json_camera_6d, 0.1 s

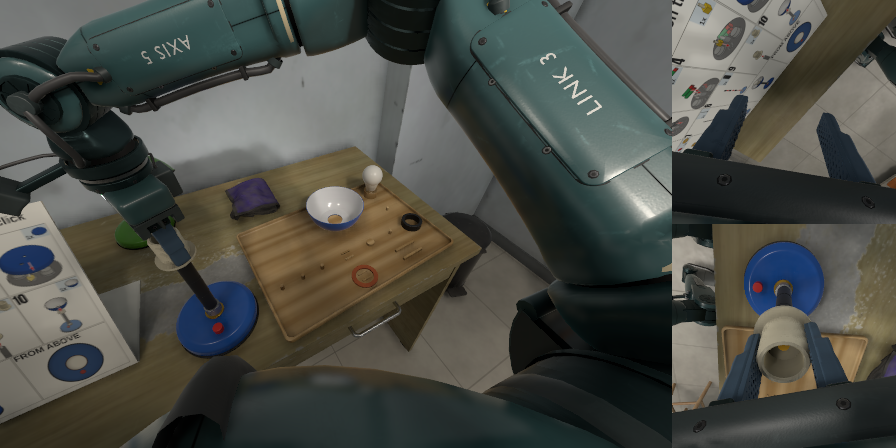R -232 33 362, 0 71 71, -77 -45 45, 37. L -465 63 220, -1 70 71, 80 43 -42, 64. Base. Head -22 45. Camera 501, 0 -71 -71
{"right": {"position": [-0.232, 0.033, 0.362], "rotation": [-0.634, 0.546, -0.548, -0.773, -0.450, 0.446], "gripper": 0.037}, "left": {"position": [-0.465, 0.063, 0.220], "rotation": [0.602, -0.568, 0.562, 0.799, 0.432, -0.419], "gripper": 0.064}, "base": [0.000, 0.000, 0.000], "head": [-0.380, 0.784]}

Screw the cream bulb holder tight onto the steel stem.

{"right": {"position": [-0.232, 0.033, 0.361], "rotation": [-0.875, 0.346, -0.339, -0.484, -0.625, 0.612], "gripper": 0.047}, "left": {"position": [-0.465, 0.063, 0.220], "rotation": [0.602, -0.568, 0.562, 0.799, 0.432, -0.419], "gripper": 0.064}, "base": [0.000, 0.000, 0.000], "head": [-0.379, 0.784]}
